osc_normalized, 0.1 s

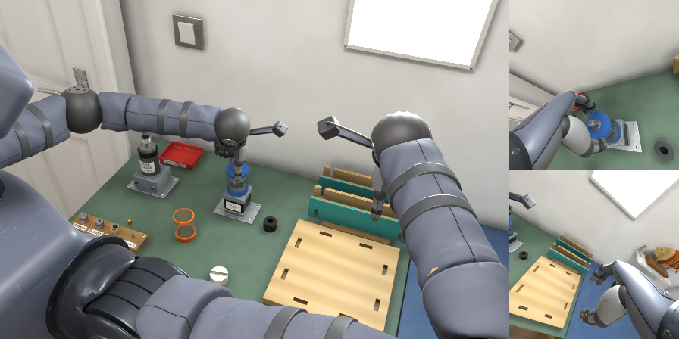R 474 -385 329, 0 0 -100, 100 -1 0, 56, tips 15 12 124, 24 83 125, 6 82 125, -10 40 66, -21 39 60. L 617 -11 146, 1 0 -100, -82 -58 0, 47, tips 14 -14 124, 24 -76 125, 6 -76 125, -10 -43 56, -22 -41 51. Base. Camera -116 -455 849, 68 37 -64, 49 -87 2

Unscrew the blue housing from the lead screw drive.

[0.000, 0.000, 0.000, 0.000, 0.000, 0.000, -0.16, 0.000, 0.000, 0.000, 0.000, 0.000, 0.000, 0.000, 0.000, 0.000, 0.000, 0.000, 0.000, 0.000, 0.000, 0.000, 0.001, -0.003, 0.000, -0.014, 0.001, 0.301, 0.33, -0.004, 0.020, 0.013, 0.001, -0.011, 0.006, 0.000, -0.018, 0.006, 0.000, 0.000, 0.000, 0.000, 0.000, 0.000, 0.000, 0.000, 0.000]
